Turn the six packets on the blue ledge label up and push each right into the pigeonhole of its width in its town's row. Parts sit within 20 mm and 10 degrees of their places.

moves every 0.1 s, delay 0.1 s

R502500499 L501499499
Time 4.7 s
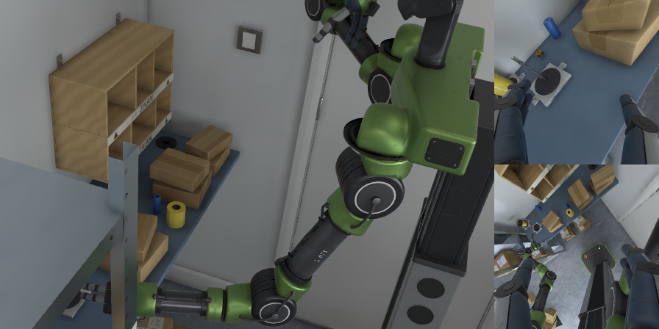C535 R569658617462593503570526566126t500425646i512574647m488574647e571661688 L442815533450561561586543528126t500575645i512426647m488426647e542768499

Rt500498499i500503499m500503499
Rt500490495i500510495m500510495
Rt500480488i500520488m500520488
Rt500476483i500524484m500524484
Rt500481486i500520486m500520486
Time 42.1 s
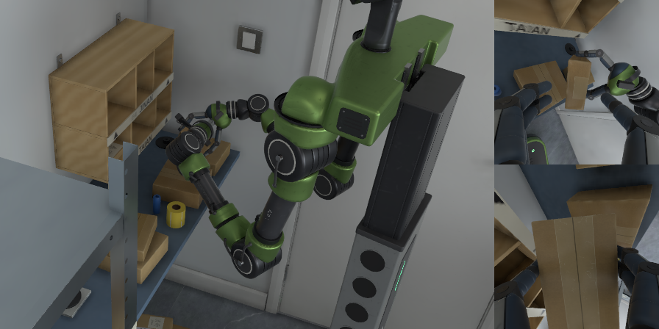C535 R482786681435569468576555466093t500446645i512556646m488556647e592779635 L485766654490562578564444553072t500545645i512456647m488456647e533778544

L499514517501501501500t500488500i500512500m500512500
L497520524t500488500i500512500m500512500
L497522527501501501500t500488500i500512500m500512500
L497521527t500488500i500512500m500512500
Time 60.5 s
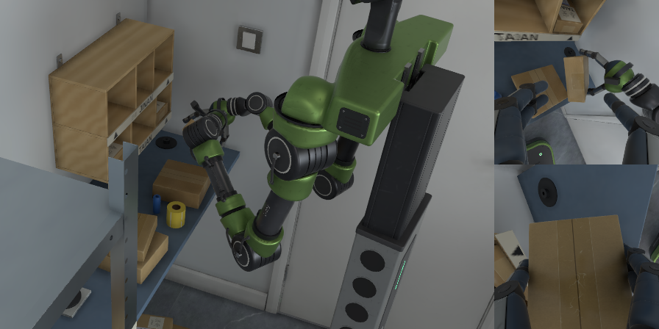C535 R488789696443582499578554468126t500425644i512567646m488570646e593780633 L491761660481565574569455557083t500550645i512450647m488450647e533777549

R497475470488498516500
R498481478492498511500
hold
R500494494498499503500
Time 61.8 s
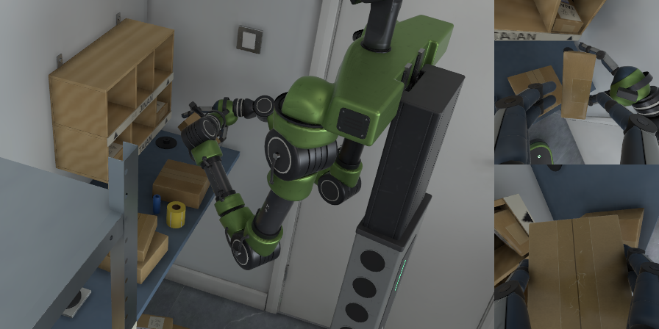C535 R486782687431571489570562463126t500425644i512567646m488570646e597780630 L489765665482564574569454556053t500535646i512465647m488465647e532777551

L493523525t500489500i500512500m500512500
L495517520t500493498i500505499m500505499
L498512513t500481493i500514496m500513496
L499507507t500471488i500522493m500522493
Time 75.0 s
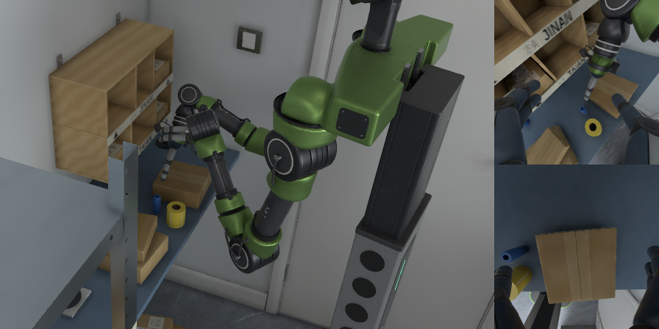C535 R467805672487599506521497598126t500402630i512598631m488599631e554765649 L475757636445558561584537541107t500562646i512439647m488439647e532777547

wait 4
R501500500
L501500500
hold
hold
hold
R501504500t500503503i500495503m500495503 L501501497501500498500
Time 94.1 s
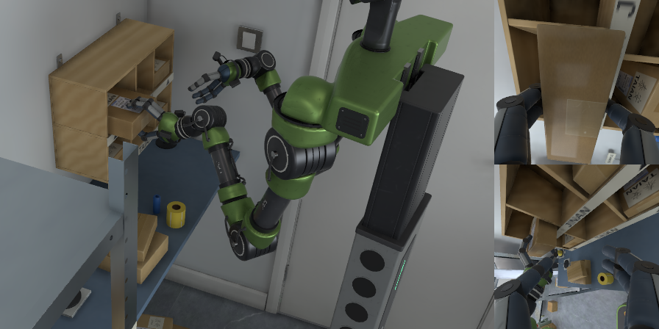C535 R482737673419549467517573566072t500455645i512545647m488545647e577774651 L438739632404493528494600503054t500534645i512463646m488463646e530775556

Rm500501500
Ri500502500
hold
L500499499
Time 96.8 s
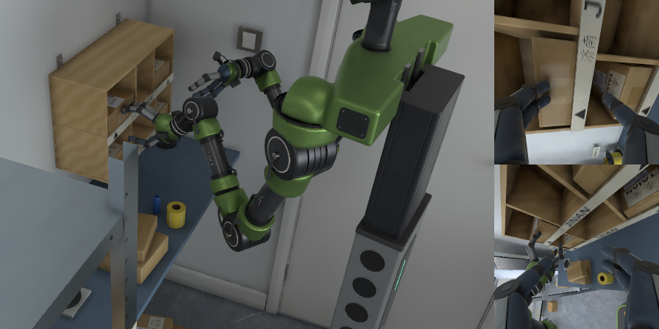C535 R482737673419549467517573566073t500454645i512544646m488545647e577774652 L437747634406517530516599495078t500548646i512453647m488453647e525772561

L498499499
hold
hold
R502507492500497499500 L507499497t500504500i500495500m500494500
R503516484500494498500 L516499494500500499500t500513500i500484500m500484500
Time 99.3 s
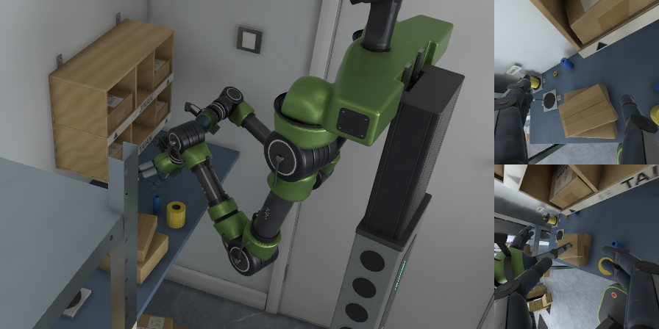C535 R474770642439558446501569572073t500454645i512544646m488545647e577776641 L449778602432572492546552572126t500575646i512426646m488426647e531778545

L503518483513484485500
L503517483513484485500
L503516483513483485500
L503516483513483485500
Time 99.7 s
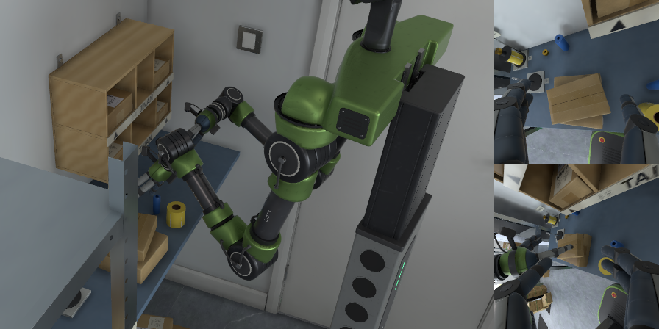C535 R474770642440558446501569572073t500454645i512544646m488545647e577776641 L450785597447584492539533586126t500575646i512426646m488426647e531778542

L504516484513483485500
L504516484512484485500
L504516484512484486500
L504515484512485486500
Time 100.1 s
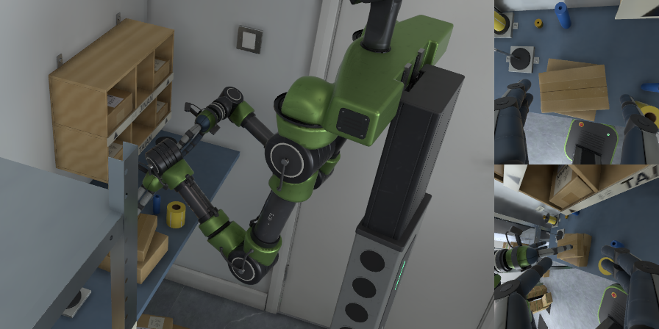C535 R473770642440558446501569572073t500454645i512544646m488545647e577776641 L451790592464593496526514596126t500575646i512426646m488426647e532778539

L503512487510487489500
L503508490507490491500
L502505494504494495500
hold
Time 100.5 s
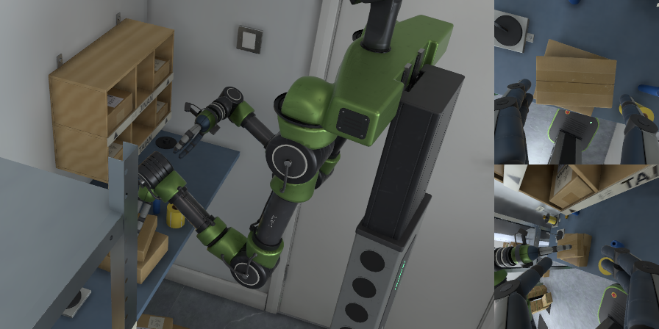C535 R473770642440558446501569572073t500454645i512544646m488545647e577776641 L452794588477597501513502599126t500575646i512426646m488426647e533779537

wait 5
R501499500 L501500500
hold
hold
L501499500t500501499i500499499m500498499
Lt500509495i500491496m500491495
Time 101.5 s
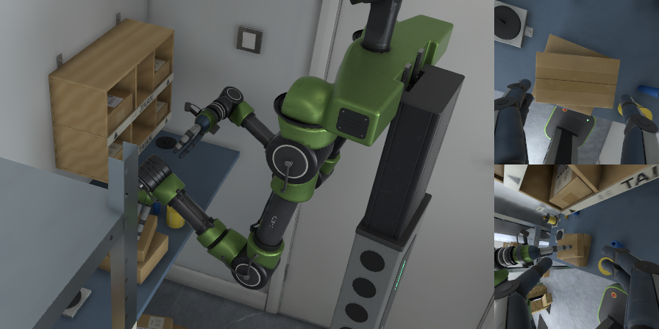C535 R473770642440558446501569572073t500454645i512544646m488545647e577776641 L452795588478597502511501599126t500575646i512426646m488426647e533779536

Lt500519489i500481490m500481489
L501499500t500524484i500476485m500476485
Lt500519486i500480486m500479486
Lm500488491
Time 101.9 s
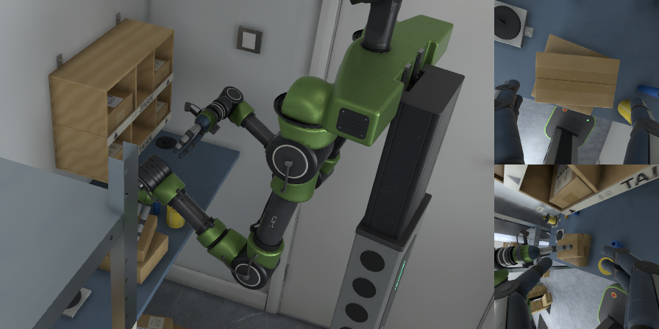C535 R473770642440558446501569572073t500454645i512544646m488545647e577776641 L452795588478597502511501599126t500596633i512406635m488406635e533779536

hold
hold
Lt500501499
L501502499t500499500i500501500
L500506499t500494505i500505504m500505504
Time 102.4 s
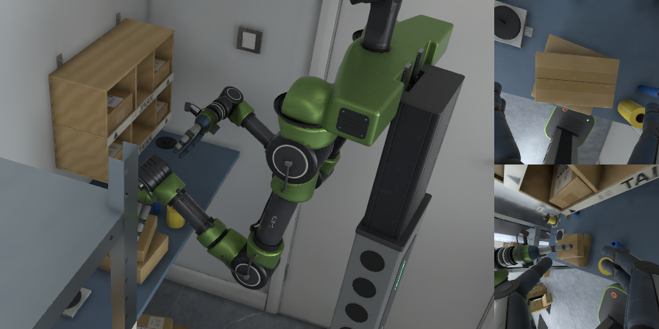C535 R473770642440558446501569572073t500454645i512544646m488545647e577776641 L452795588478597502511501599126t500603627i512398629m488398629e533779536

L499514499t500497502i500503502m500504502
L497522499t500494504i500504503m500505503
L497528499t500485509i500511507m500511507
R501500500 L497530499500500501500t500498501i500501500m500502501
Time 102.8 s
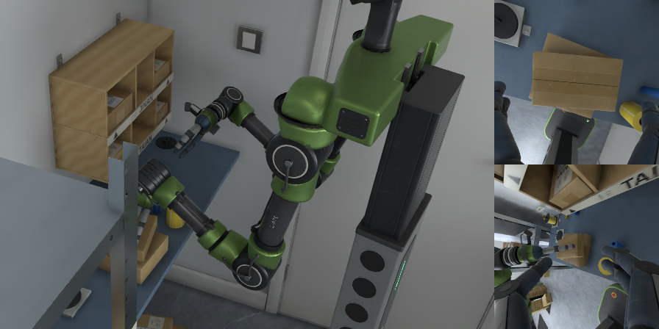C535 R473770642440558446501569572073t500454645i512544646m488545647e577776641 L452800588478598502511501599126t500597631i512402632m488403632e535779536

L497526499t500503498i500499499m500499499
L498519499t500507495
L499511500
L500505500
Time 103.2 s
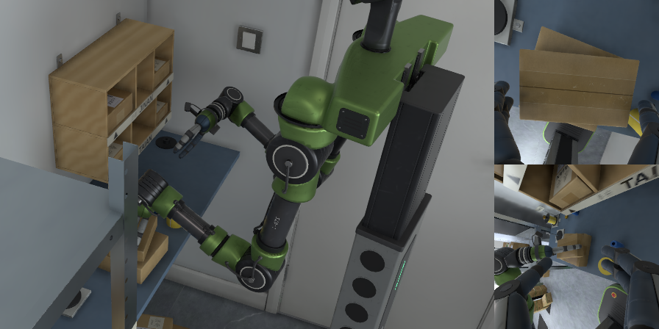C535 R474770643440558446501569572073t500454645i512544646m488545647e577776641 L451808587477597502511501599126t500596631i512404633m488404633e536779535

hold
hold
hold
Lt500491507i500508505m500509506
Lt500488509i500511507m500512508
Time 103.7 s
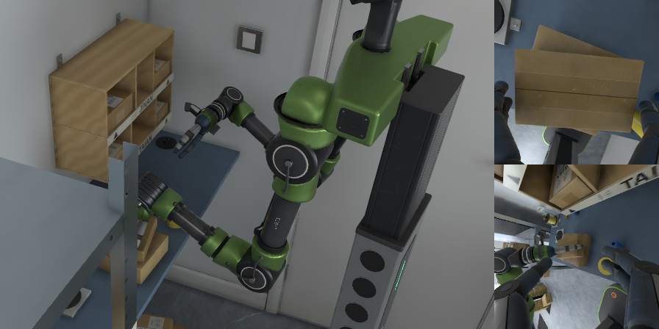C535 R474770643440558446501569572073t500454645i512544646m488545647e577776641 L450809588477597502511501599126t500596631i512404633m488404633e537779535

Lt500489508i500511507m500512508
L501500499t500499500i500510506m500502501
Lt500491505i500505503m500507504
Lt500478510i500513506m500516507
Lt500465513i500522509m500525510
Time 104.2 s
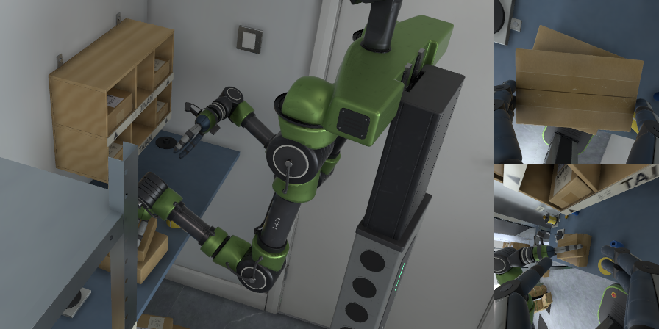C535 R474770643440558446501569572073t500454645i512544646m488545647e577776641 L450809588477597502511501599126t500590636i512412638m488411637e537779535

Lt500463513i500525509m500527510
R501499499 L501499499
L501494499i500525510m500527511
L501486500501500500500
R502498499 L502475504503502501500
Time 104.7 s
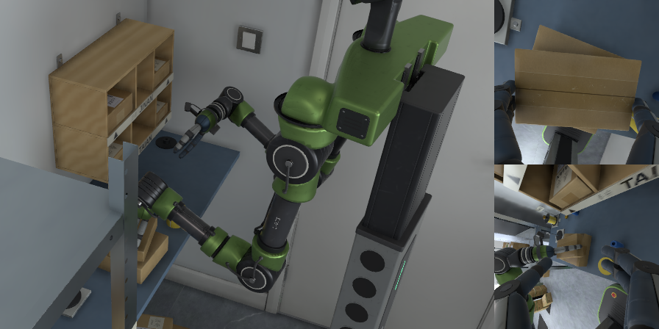C535 R473770643440558446501569572073t500454645i512544646m488545647e577776641 L450807588477597502511500599126t500588637i512412638m488411637e536779535

L505471511507505502500
L508473519512508504500
L510478524516510505500
L512483528519512506500
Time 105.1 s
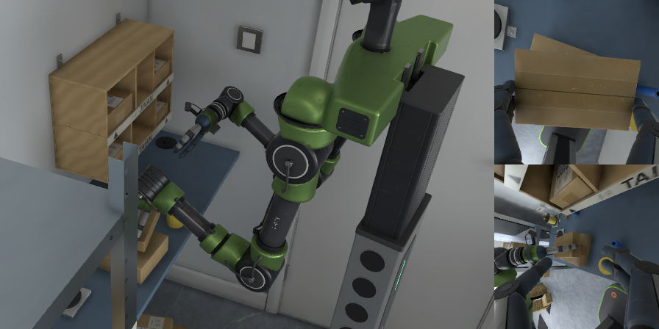C535 R474770642440558446501569572073t500454645i512544646m488545647e577776641 L452799593475596515519490598126t500588637i512412638m488411637e537779535

L512485529520513506500
L512487529521513506500
L511488528521513506500t500466512i500526510m500529511
L510488528522513507500
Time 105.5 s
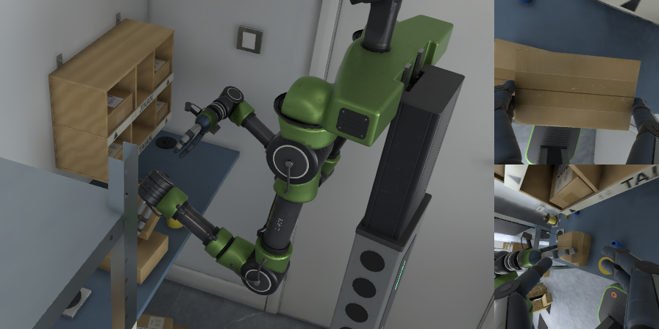C535 R474770642440558446501569572073t500454645i512544646m488545647e577776641 L456795603473588540534470589126t500587637i512412638m488411637e540780533

L510489527522513507500
L510489527522514507500
L510490527521514506500
L509491526521513506500
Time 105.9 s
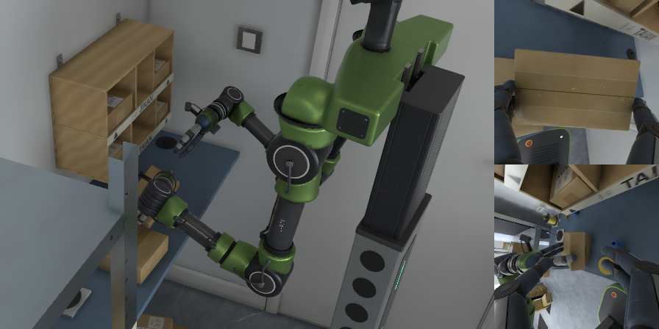C535 R474769642440558446501569572073t500454645i512544646m488545647e577776641 L459791613476573564549453573126t500588637i512412638m488411637e542780532

L509492524519512506500
L507494519516510505500
L506495513511507503500
hold
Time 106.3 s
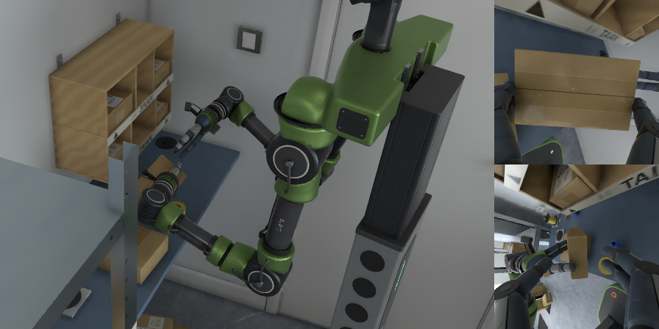C535 R474770642440558446501569572073t500454645i512544646m488545647e577776641 L462789620481559579560443557126t500588637i512412638m488411637e541780533

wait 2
Lt500467512m500530512
hold
R501500499t500504500i500496500m500496500
R498503496t500512500i500488500m500488500
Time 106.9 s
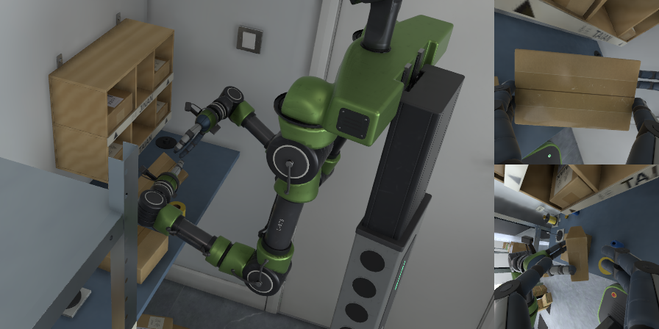C535 R474770642440558446501569572073t500454645i512544646m488545647e577776641 L462789621482557580561442555126t500588637i512412638m488411637e540780533

R494507492499500500500t500512500i500488500m500488500
R488514486t500512500i500488500m500488500
R482519481t500512500i500488500m500488500
R480522478t500512500i500488500m500488500
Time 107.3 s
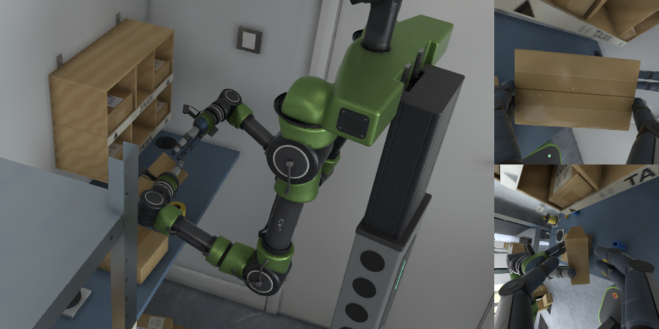C535 R471772640440558445501570572046t500468646i512531647m488532647e576776640 L462789621482557580561442555126t500588637i512412638m488411637e540780533

R480521478i500492500
R485516482t500507497i500495498m500495498
R490511487t500518492i500486495m500486495 Lt500469511m500532512
R494506493500500500500t500528487i500478492m500477492
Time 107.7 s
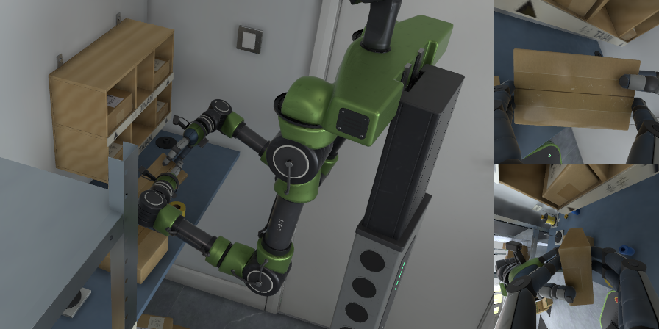C535 R465779634440558445501570572035t500474645i512526647m488527647e575776639 L462789620482557580560442555126t500587638i512411637m488410637e540780533

Ri500477492m500476492
Rt500527489i500476492 L503497502501501501500i500529511m500535513
R499502497m500475492
hold
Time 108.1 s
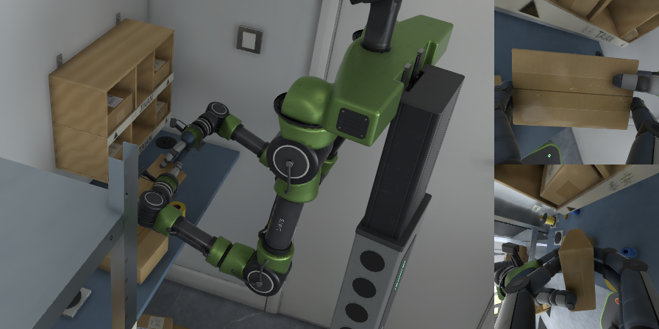C535 R464780633440558445502570572033t500476644i512526646m488527646e574776639 L462789620481557580559442556126t500585638i512410637m488409636e541780533

hold
Lt500486506i500515507m500517509
L503496501t500501500i500500501m500500501
L503495500t500502499i500499499m500499499
R500501497 L503495498t500504497i500499499m500499499
L503491492500501501500t500505497i500499499m500500499
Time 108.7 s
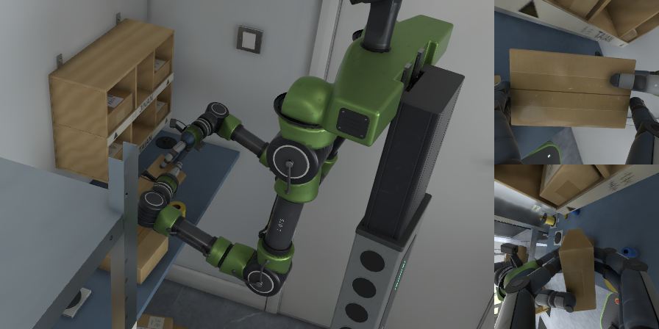C535 R464780633440558445502570572033t500476644i512526646m488527646e574776639 L462789620482557580560442555126t500586638i512405634m488404632e541780532

R501499499501500500500 L503486484499500501500t500510494i500495497m500495497
R503496502503500502500 L501486473496500499500t500513491i500491494m500492494
R506491507506500504500 L497490464492499498500t500511492i500493495
R510486513510500507500 L490500460486497496500i500497498m500496498
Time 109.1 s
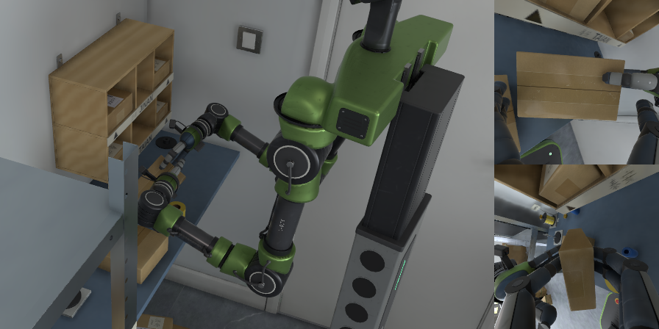C535 R464780633439558446501569573033t500476644i512526646m488527646e575776639 L462785614482559579560443556126t500598630i512399629m488400630e542780532

R513481517514501509500 L484509460482496495500m500497498
R515479518518501510500 L480516465478495494500
R516478517521500511500 L478520471476495494500t500501499m500501501
R516478515522500510500 L477521477475495494500
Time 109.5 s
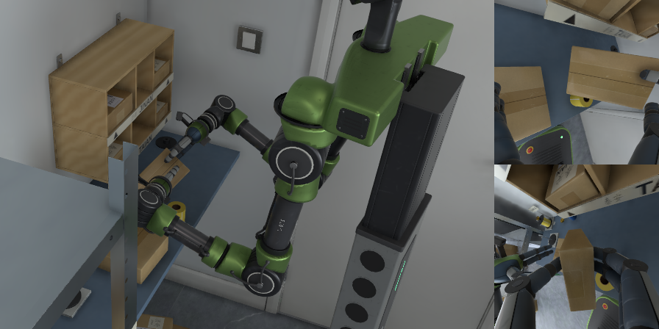C535 R468774638433561457496555583033t500476644i512526646m488527646e577777639 L457789602482574565555453569126t500602628i512397628m488397628e536779533

R516478514523500510500 L476520482475495494500
R515480512524499509500 L476518487475495494500m500501500
R514481510524499509500 L476517490476494494500
R513482508524499508500 L477516492476494494500
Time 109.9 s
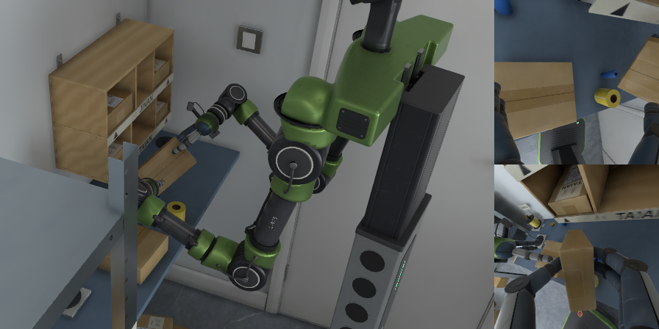C535 R472768643427563473491530595033t500476644i512526646m488527646e579777638 L448796596484590541548471583126t500602628i512397628m488398629e526778536

R512482507524499508500 L477515492476494494500
R512483506524498507500 L478514492476495494500
R511484506524498507500t500526490i500475491m500475491 L480512491478495495500
R510484505525498507500 L484509493482496496500
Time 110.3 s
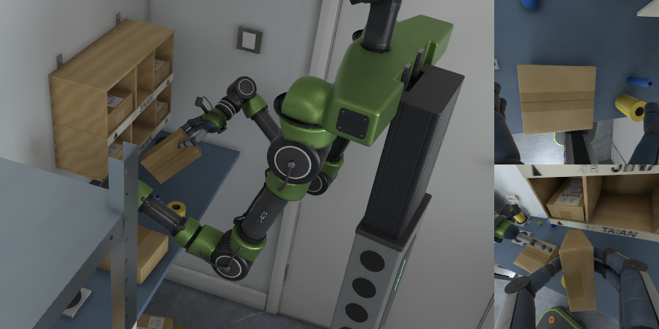C535 R476763646422562489488502599033t500476644i512526646m488527646e580778637 L441802593489598514541492591126t500602628i512397628m488399629e516774541

R510485504525498507500 L489505494487497497500
R510485504525498507500 L494502496
R509485504524498507500
R508485503524497507500
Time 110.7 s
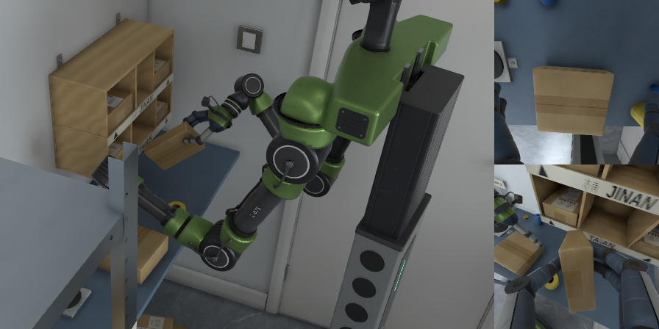C535 R479758648418557505487473595033t500476644i512526646m488526646e582778635 L437804591492600500538503592126t500602628i512397628m488399629e512772544

R507485503524497507500
R506486503525497507500
R505487503525497507500
R505487502525497507500
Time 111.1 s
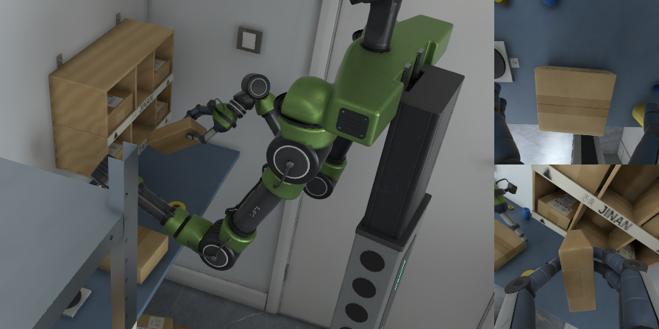C535 R480753649414548517487447584033t500475644i512526646m488526646e583778633 L437804591492600499538504592126t500602628i512397628m488399629e512772544

R505487502525497507500
R504487502525497507500
R504487502525497507500
R503488502525497507500
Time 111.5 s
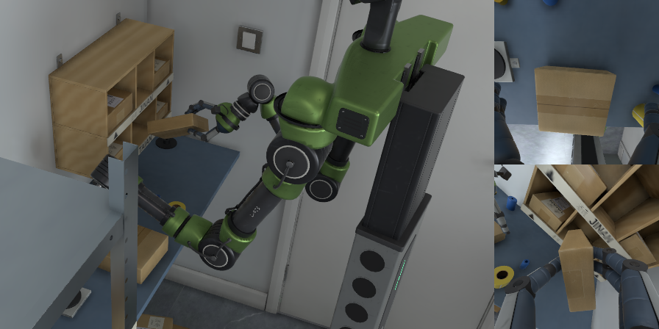C535 R481749650410536526488425565033t500475644i512526646m488526646e586779631 L437804591492600499538504592126t500602628i512397628m488399629e512772544

R502488502525497507500
R502488502525496507500
R502488502525496507500
R501488501524496507500
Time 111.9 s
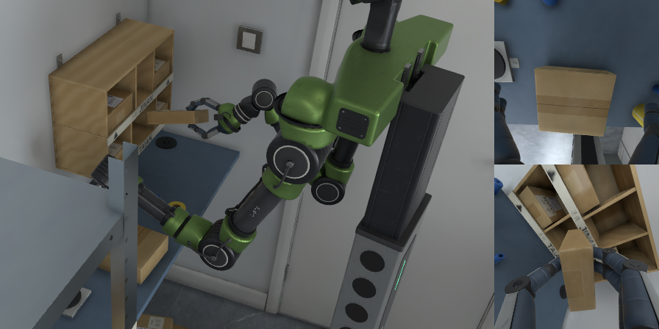C535 R481745651407522530492409541033t500475644i512526646m488526646e591780629 L437804591492600499538504592126t500602628i512397628m488399629e512772544

R500489501524496507500
R500489501523496506500
R500490501522497506500
R500492501517497505500
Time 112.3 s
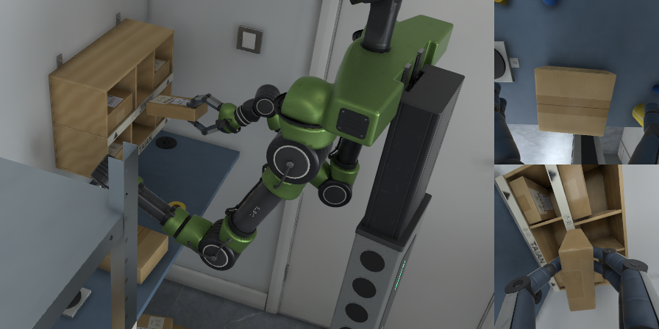C535 R481742652405508530497401515033t500475644i512526646m488526646e595780628 L437804591492600499538504592126t500602628i512397628m488399629e512772544

R500494501513498504500
hold
hold
hold
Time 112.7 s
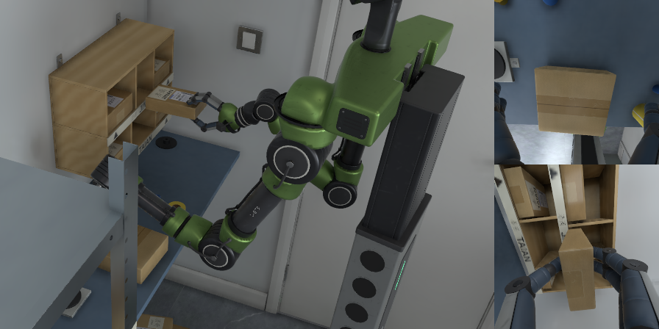C535 R481740652404501528500400501033t500475644i512526646m488526646e597780627 L437804591492600499538504592126t500602628i512397628m488399629e512772544

hold
R501498500501500502500
R499497502501500503500
R492497504501500503500
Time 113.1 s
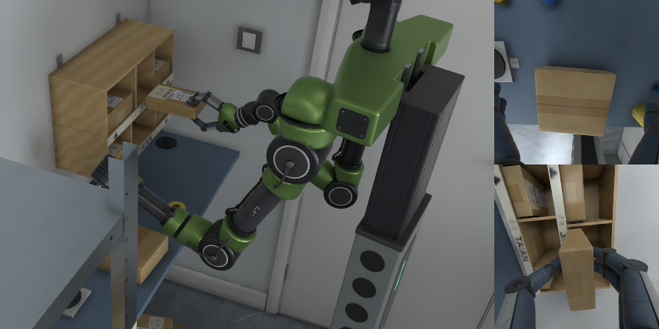C535 R480739652404499528501400500033t500475644i512526646m488526646e598780627 L437804591492600499538504592126t500602628i512397628m488399629e512772544

R484497506501501503500
R473498509501501503500
R464499511
R456500513
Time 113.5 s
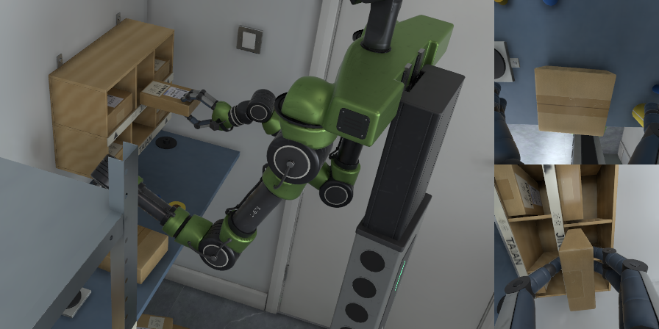C535 R473739655404496529504400499033t500475644i512526646m488526646e592780628 L437804591492600499538504592126t500602628i512397628m488399629e512772544

R451500514
R450501514
R452502513
R459503511
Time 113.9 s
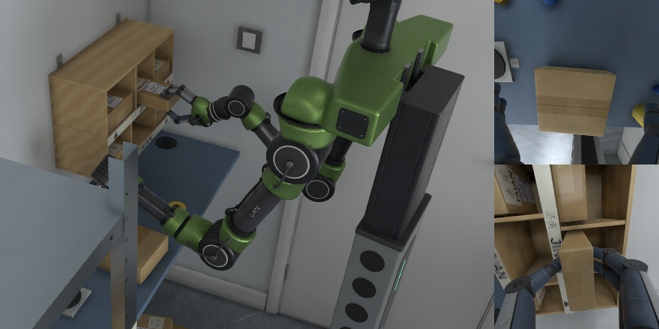C535 R456740660404496529504400499033t500475644i512526646m488526646e578777631 L436804591492600499538504592126t500602628i512397628m488399629e512772544

R468504509t500525490
R479504506
R489503504
L501499500
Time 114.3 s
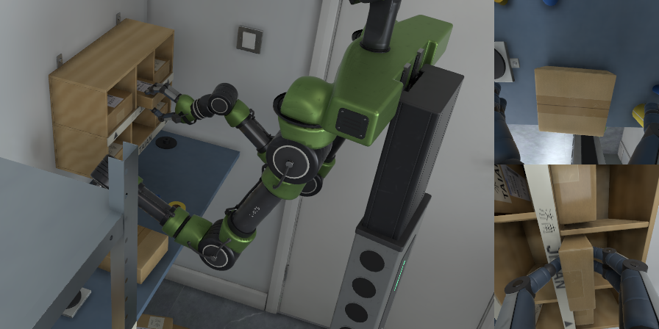C535 R447741663404496529504400499033t500475644i512526646m488526646e571775633 L437804591492600499538504592126t500602628i512397628m488399629e512772544

R499500501
hold
hold
hold
R502499499t500519494i500481494m500481494
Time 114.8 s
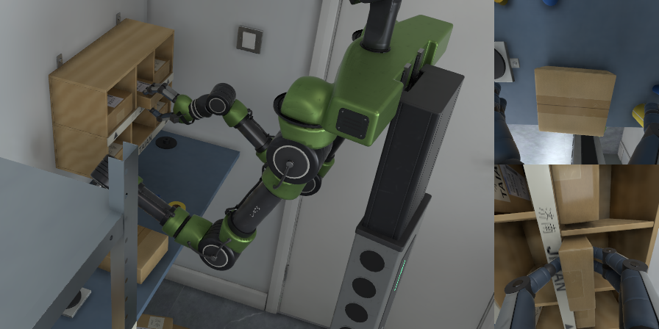C535 R447742663404496529504400499034t500475644i512526646m488526646e571775633 L436804591492600500538504592126t500602628i512397628m488399629e512772544

R503499499t500507498i500493498m500493498
R504499499500500500500t500499500i500501500m500501500
R507499499500500499500t500498500i500502500m500502500
R517498498499500496500t500498500i500503500m500503500
R528498497498500493500t500497500i500504500m500504500
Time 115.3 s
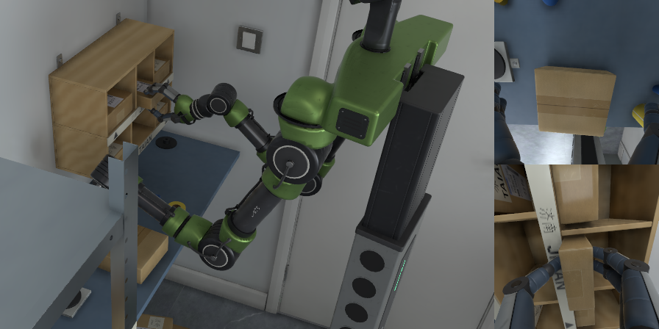C535 R449741663404497529503400500039t500472644i512528646m488528646e572776633 L436804591492600500538504592126t500602628i512397628m488399629e512772544

R540499496498500491500t500490500i500508500m500508500
R545502496497500489500t500491501
R539509499497501489500
R528515503498501490500i500503500m500503500
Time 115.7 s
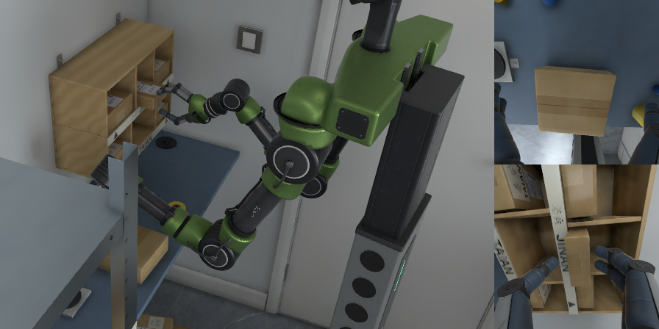C535 R462742662405509529492400503055t500463645i512535646m488535646e577777632 L437804591492600500538504592126t500602628i512397628m488399629e512772544

R509519507498501492500
R491517510499500494500
R474512512499500496500t500499500
R464506513
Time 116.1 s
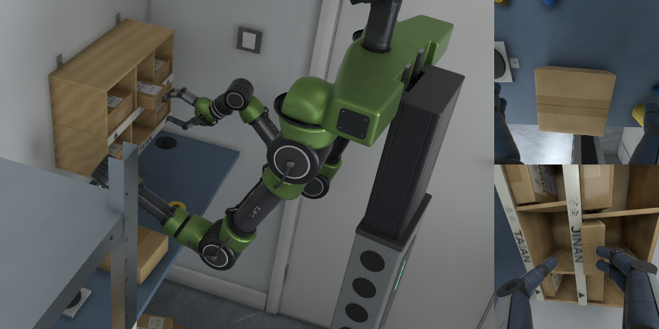C535 R461748664406516529484401505057t500462645i512537646m488537646e575777633 L437804591492600500538504592126t500602628i512397628m488399629e512772544

R462503512
R466500510
R476500507
R485499504
